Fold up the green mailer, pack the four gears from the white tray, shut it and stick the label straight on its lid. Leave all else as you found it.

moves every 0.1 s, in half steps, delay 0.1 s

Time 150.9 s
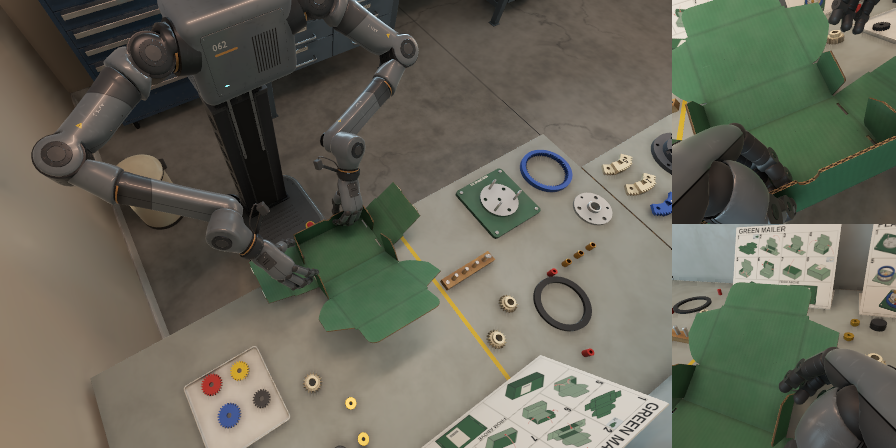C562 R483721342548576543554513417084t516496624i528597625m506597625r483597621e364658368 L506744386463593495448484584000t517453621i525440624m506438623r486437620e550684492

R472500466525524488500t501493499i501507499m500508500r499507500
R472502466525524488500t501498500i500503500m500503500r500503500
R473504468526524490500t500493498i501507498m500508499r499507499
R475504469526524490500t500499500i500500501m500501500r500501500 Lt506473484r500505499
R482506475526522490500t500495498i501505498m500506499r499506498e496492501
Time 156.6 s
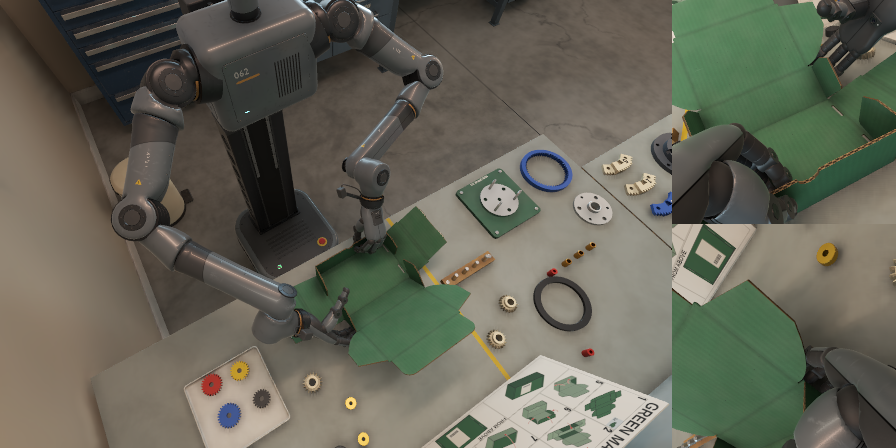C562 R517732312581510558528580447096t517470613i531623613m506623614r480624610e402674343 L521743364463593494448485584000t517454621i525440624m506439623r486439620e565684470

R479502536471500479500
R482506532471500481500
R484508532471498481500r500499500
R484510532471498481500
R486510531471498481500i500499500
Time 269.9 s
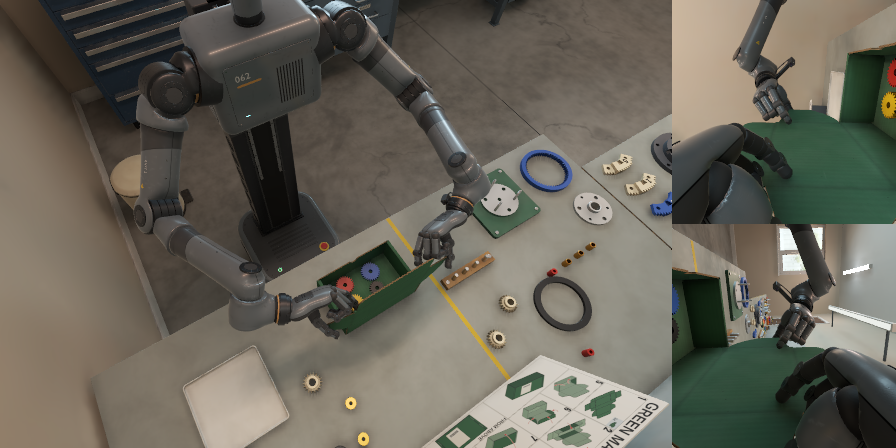C562 R510709300571556458566465566039t517507624i527583625m506544574r487540566e397699361 L566709335506556418589535530037t517492623i527420625m506456574r487459565e560695463

R500500517504536499500t500508500i499491499m500500497r500500498 L484500508498464505500t501483498i499514497m500500497r500500497
R501500519506538498500t501516499i499486498r500500497 L479498508498464507500t501487499i499507499m500500497r500500497
R503500518506538498500m500500497r500500497 L478496504500464506500t501493499i500501500m500500497r500500497
R507498519506538498500t501515499i499491499m500500497r500500497e537554574 L477494502500464506500t501498500i500496501
R506498517508538499500t501499500i501507501m500500503r500500503e558558585 L478494500501464508500t501500500i501494501m500501500r500500501
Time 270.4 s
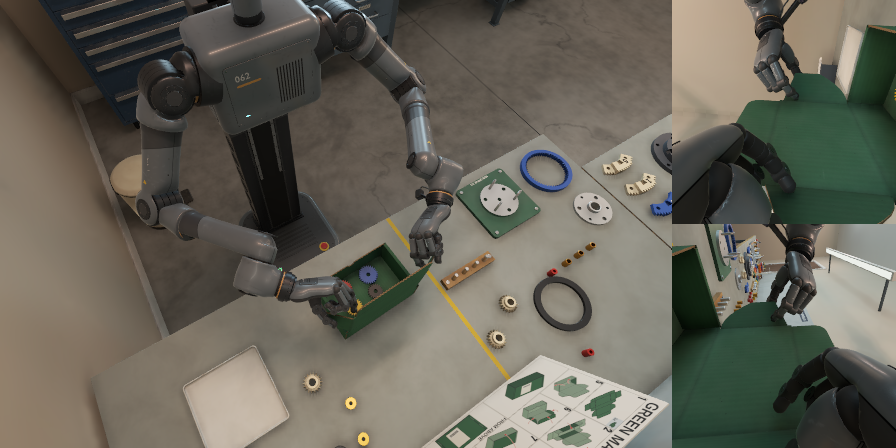C562 R509709304555558440583462540022t517518623i526569623m506544572r487540564e393705371 L563709337529558424573538557018t516480623i525434623m506456569r487460560e557698473

R504496516509538501500t500496501i500504502e570552589 L481494501503462507500t501501500i501494501m500500504r500500504
R504498516510538503500t500497501i500506501e571538580 L484494502505462507500t501501500i501494501m500500506r500500506
R504498516510540505500i500500501r500500501e560524562 L485494501507462506500t501499500i500498501m500499505r500500505
R506500515510538505500t501507499i500496499m500500499r500500499e551514545 L485494499509462507500t501493500i500504500m500499502r500500502e402534456
R507500512510536505500t501511498i499490498m500500497r500500497e542508531 L485498499509464507500t501487499i499511499m500500497r500500498e430520463
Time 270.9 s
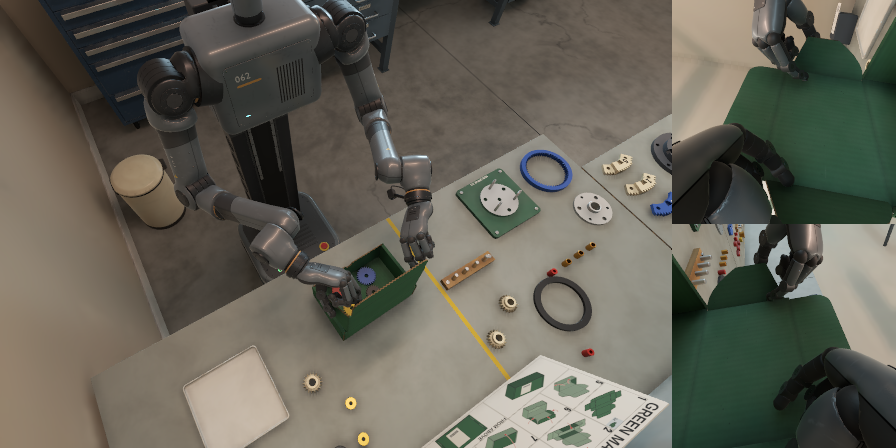C562 R510709307532565431592461506026t516516624i526574625m506544575r487540567e409716390 L560709338548564440547539579025t516483623i526427625m506456574r487460566e531715467

R507500512507524502500t502515498i499487497e524504519 L485500499507474506500t502482497i499515496r500500497e463508482
R506500515502512499500t501509499i499493499m500500497r500500497e505502509 L487500501501488504500i499512497m500500497r500500497e486502497
R504502516499504498500t501509499i499495499m500500497r500500497e493500503 L488500502496498501500t501487497i499509497m500500497r500500497e499500509
R503500514499500496500t501503499i500501500m500500497r500500497e487500499 L486502503t501494499i500502500m500500497r500500497e506500515
R502500512499496496500t501505499i500498499m500500497r500500497e483500496 L486502503496502500500t501495499i500502500m500500497r500500497
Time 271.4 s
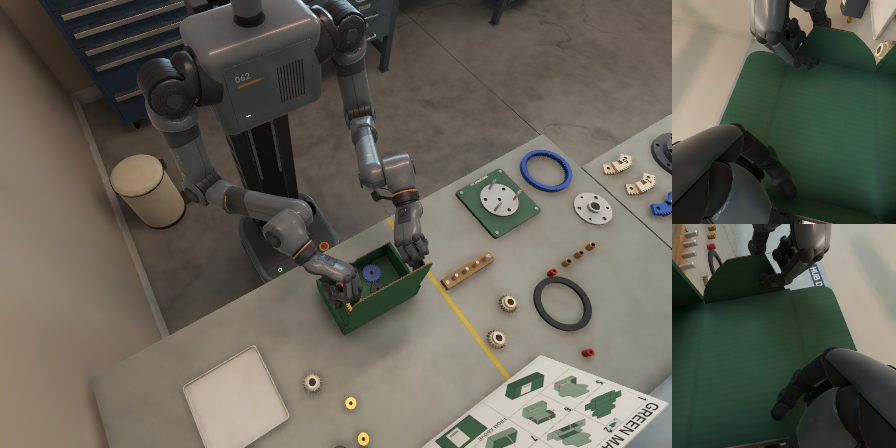C562 R510710310522568430592461491009t516527622i525561623m506544570r487540562e413717394 L557710339553568449533539586000t517466621i524443621m506456570r487460562e522717463

R502502510499496496500t501502499i500501500m500500497r500500497e481500495 L488502502496504500500t501498500i500499501m500500497r500500497
R502504510497494499500t501504499i500499499m500500497 L490502502497508499500t501496499i500501500m500500497
R501504508496488501500t501501500i500502501m500500497r500501497 L493502503500512496500t501498500i500499501m500500497r500499497
R502502506493478509500t501504499i500499500m500500497 L495502504505520490500t501495499i500501500m500500497
R501500504491472514500t501501500i500501501m500500497r500501498 L494502502509526486500t501498499i500499500m500499498
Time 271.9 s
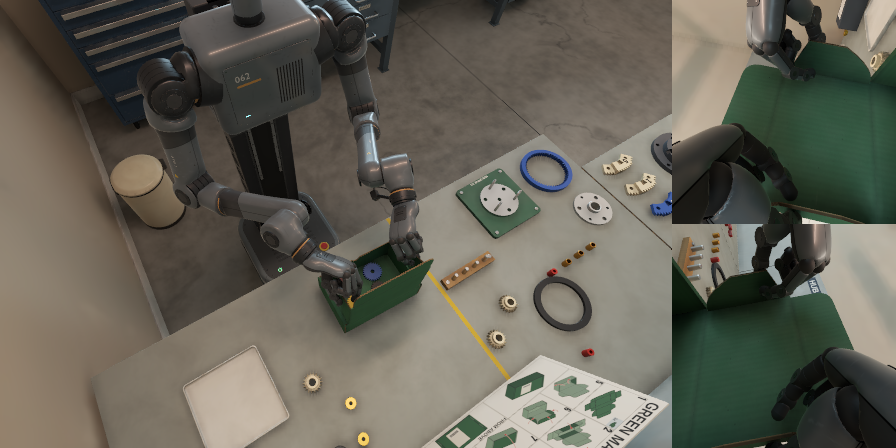C562 R511710313527566430592461499009t516527622i525562623m506544565r487541558e407717392 L554710339551566444540539583001t517467622i524443622m506456565r487459558e526717467

R501500502489470517500t501504499i500498499m500501498r500501499 L498504501512530482500t501495498i500502499r500499499
R501502502491472516500t501505499i500498499r500502499 L498504501511528483500t501495498i500502499r500498499
R498500501494482511500t501512498i499491498 L501502502507518491500t501491498i499506499
Lr500499500
Rt501511498i499493499 L498498501500502500500t501492498i500504499
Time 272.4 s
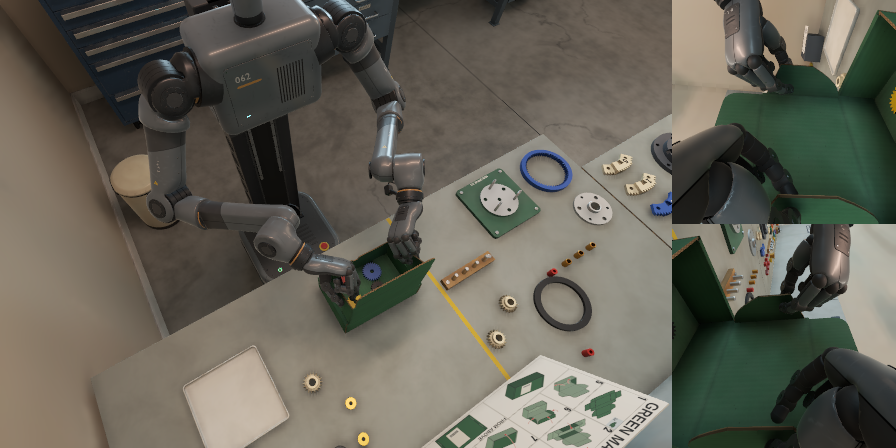C562 R511711313534564431594474522002t517532622i524556621m506545563r486543556e397710376 L554710339546564439562526574000t517463621i524447621m506455563r486457556e544708470

Rt502509498i500495499 Lt501492498i500505498
Rt502508498i500496499 Lt501491498
Rt501508498i499496499
R502500499498492505500t501509498i500496499 L498500501502508495500i499506499
R501500502494478511500i500495499 L499500503508520488500i499506498
